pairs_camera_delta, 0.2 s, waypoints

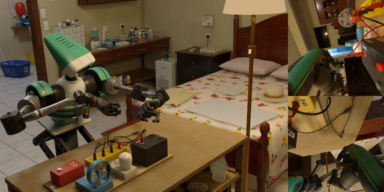R -113 60 1793, 99 -11 4, 4 61 79, 11, tips 18 28 106, 18 66 107, 7 43 74, -10 40 66, -22 39 59. L 31 120 1626, 20 64 -74, 93 12 35, 11, tips 18 -28 106, 17 -65 108, 7 -43 74, -10 -40 66, -22 -39 60. Camera 815, -5 -95 -31

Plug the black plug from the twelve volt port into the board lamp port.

R: position x=+31 y=-10 z=+123 rotation rx=-52.8 ry=-25.5 rz=-12.9 grip=+1 thumb thumb_x=-1 thumb_y=+0 thumb_z=+0 index index_x=+0 index_y=+0 index_z=+0 middle middle_x=+0 middle_y=+0 middle_z=+0 ring ring_x=+0 ring_y=+0 ring_z=+0 little little_x=+0 little_y=+0 little_z=+0 | L: position x=+0 y=+0 z=-1 thumb thumb_x=+0 thumb_y=+1 thumb_z=+0 index index_x=+0 index_y=-1 index_z=+0 middle middle_x=+0 middle_y=+0 middle_z=+0 ring ring_x=+0 ring_y=+0 ring_z=+0 little little_x=+0 little_y=+0 little_z=+0
